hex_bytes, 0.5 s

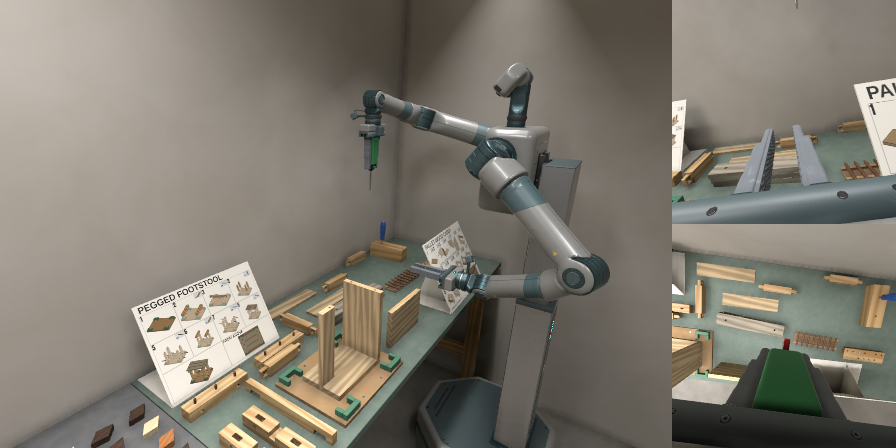R 146 252 1577, -1 100 0, 61 1 79, 42. L 313 612 1361, -81 0 59, 59 0 81, 26. Base. Camera 823, 0 31 95, 100 -1 0

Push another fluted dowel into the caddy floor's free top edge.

8017FA801800800800C0E7C18DE9224ED781A11D85800800800
